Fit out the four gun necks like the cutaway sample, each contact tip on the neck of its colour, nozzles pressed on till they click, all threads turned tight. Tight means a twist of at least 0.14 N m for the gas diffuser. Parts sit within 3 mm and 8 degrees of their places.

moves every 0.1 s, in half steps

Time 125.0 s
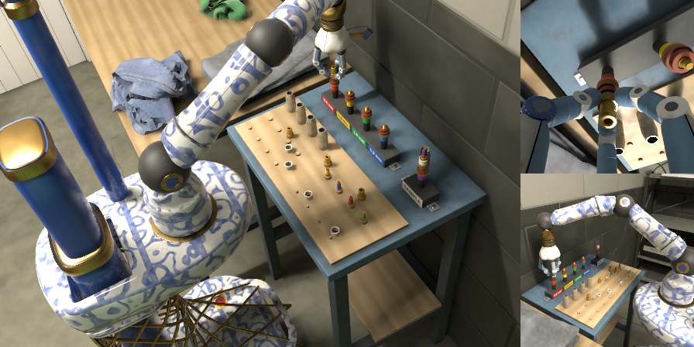C548 R521748555500600500445500417016t500485646i514508646m486508646e486670485

R500502500500558500500t500510495i488493493m513493493
R500500500500590500500i487493493
R500500500499612499500m512492493
R500500500497624500500
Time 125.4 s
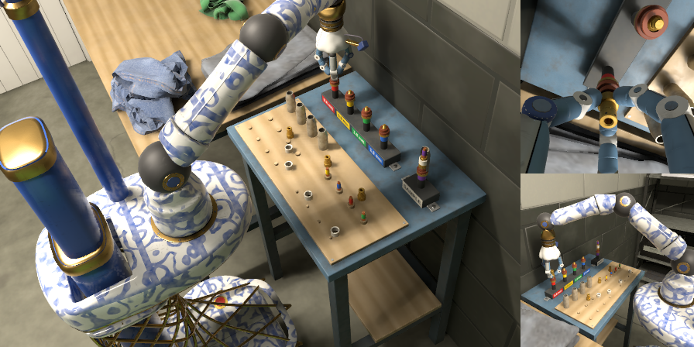C548 R521749555501600500405500470015t500486646i514507646m487508646e483668486

R500500500500626500500m511491493
R500500500500624500500
R500500500500624500500i486495493m510491494
R501500501499626501500
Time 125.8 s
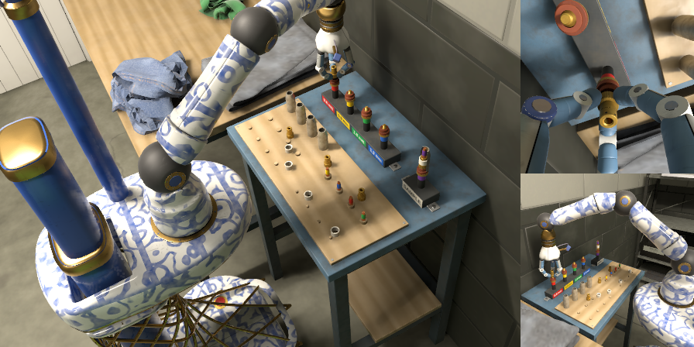C548 R521749555500600500417500556015t500485646i515507646m487508646e479665489

R501500501499626501500
R501500501500624500500
R501500501499624499500
R501500501500626500500
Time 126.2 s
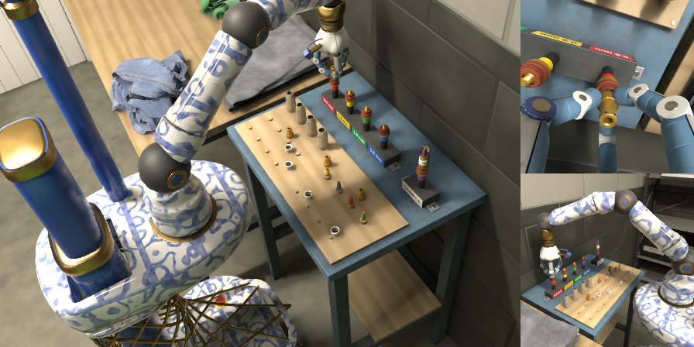C548 R521749555500600500481500598015t500485646i514507646m487508646e475664493

R501500501500626500500
R501500501500624500500
R501500501500624500500
R501500501500626500500
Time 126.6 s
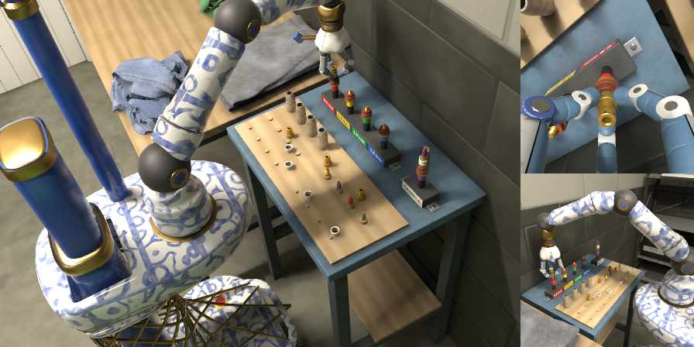C548 R521749555500600500573500568015t500484646i514507646m487507645e471663496

R501500501500626500500
R501500501500624500500
R501500501500624500500t500511495i487496494m510493494
R501500501499624499500
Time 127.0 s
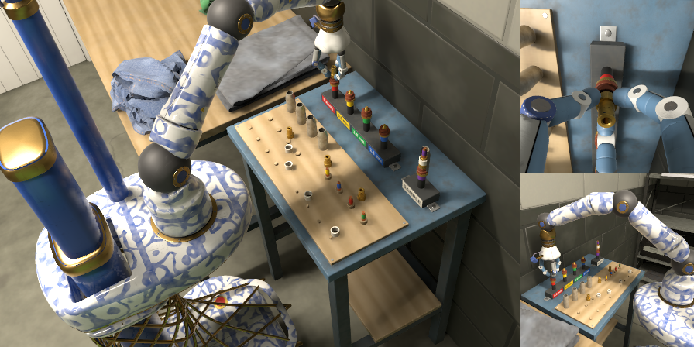C548 R521749555500600500599500486015t500484646i513507646m486507646e467663500

R501500501499624499500
R501500501500626500500
R503500500501626499500i490494495m512493494
R503500500500626500500
